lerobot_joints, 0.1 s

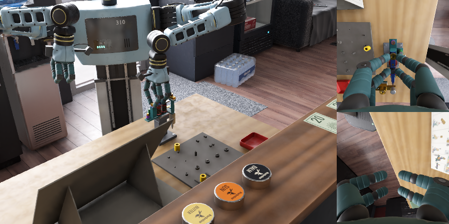R joints 117 41 -96 108 -75 104 -130, 429 -172 1120, 5 -20 -98, 96 26 0, 18, tips 19 -17 109, 19 17 109, -19 17 109, -19 -17 109. L joints 115 53 -114 134 -84 72 -69, 352 139 984, 5 -7 -100, -83 -55 0, 9, tips 19 13 131, 19 -12 132, -19 -12 131, -19 12 132. Torso joints 712. Base. Camera 1593 21 1639, -86 11 -49, 14 99 -3
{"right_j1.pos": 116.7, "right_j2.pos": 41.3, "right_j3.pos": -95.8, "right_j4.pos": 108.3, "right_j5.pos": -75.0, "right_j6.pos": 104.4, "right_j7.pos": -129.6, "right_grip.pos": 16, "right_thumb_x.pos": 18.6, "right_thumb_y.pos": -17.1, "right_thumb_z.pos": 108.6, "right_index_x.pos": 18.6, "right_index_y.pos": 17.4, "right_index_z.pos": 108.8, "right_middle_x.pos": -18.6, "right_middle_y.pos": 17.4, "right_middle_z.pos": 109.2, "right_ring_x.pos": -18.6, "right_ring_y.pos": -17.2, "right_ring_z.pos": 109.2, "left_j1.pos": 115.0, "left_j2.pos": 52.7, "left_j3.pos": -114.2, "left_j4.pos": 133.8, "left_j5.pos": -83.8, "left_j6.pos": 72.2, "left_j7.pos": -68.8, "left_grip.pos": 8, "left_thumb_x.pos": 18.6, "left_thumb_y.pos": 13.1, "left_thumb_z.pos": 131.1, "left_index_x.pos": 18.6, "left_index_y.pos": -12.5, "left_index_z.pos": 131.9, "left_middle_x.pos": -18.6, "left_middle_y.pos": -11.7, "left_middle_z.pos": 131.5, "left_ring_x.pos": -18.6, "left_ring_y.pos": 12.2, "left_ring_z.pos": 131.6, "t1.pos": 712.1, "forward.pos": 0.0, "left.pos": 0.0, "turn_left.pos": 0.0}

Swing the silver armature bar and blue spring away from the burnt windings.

{"right_j1.pos": 116.7, "right_j2.pos": 41.3, "right_j3.pos": -95.8, "right_j4.pos": 108.3, "right_j5.pos": -75.0, "right_j6.pos": 104.4, "right_j7.pos": -129.6, "right_grip.pos": 16, "right_thumb_x.pos": 18.6, "right_thumb_y.pos": -17.2, "right_thumb_z.pos": 108.5, "right_index_x.pos": 18.6, "right_index_y.pos": 17.5, "right_index_z.pos": 108.7, "right_middle_x.pos": -18.6, "right_middle_y.pos": 17.6, "right_middle_z.pos": 109.3, "right_ring_x.pos": -18.6, "right_ring_y.pos": -17.4, "right_ring_z.pos": 109.3, "left_j1.pos": 115.0, "left_j2.pos": 52.6, "left_j3.pos": -114.2, "left_j4.pos": 133.8, "left_j5.pos": -83.8, "left_j6.pos": 72.2, "left_j7.pos": -68.8, "left_grip.pos": 0, "left_thumb_x.pos": 18.6, "left_thumb_y.pos": 4.7, "left_thumb_z.pos": 127.7, "left_index_x.pos": 18.6, "left_index_y.pos": 1.4, "left_index_z.pos": 125.4, "left_middle_x.pos": -18.6, "left_middle_y.pos": 1.7, "left_middle_z.pos": 125.0, "left_ring_x.pos": -18.6, "left_ring_y.pos": -0.9, "left_ring_z.pos": 125.6, "t1.pos": 712.1, "forward.pos": 0.0, "left.pos": 0.0, "turn_left.pos": 0.0}
